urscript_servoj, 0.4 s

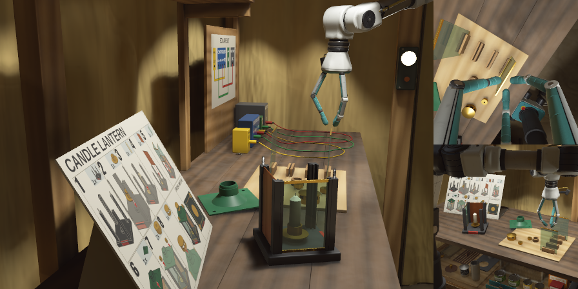R joints 103 77 -123 120 80 -70 -133, 456 -421 178, 3 -1 -100, -100 6 -3, 20, tips 0 -17 200, 14 8 199, -14 9 199. Torso joints 492. Camera 513 933 402, 21 -95 -22, -98 -21 0
servoj([1.7901, 1.3437, -2.1383, 2.0907, 1.4017, -1.2283, -2.3180])
rq_move(226)
set_thumb([0.000, -0.017, 0.200])
set_index([0.014, 0.008, 0.199])
set_middle([-0.014, 0.009, 0.199])
set_torso([0.492])

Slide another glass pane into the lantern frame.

servoj([1.7438, 1.3255, -2.1526, 2.0698, 1.3698, -1.1771, -2.3072])
set_thumb([0.000, -0.015, 0.199])
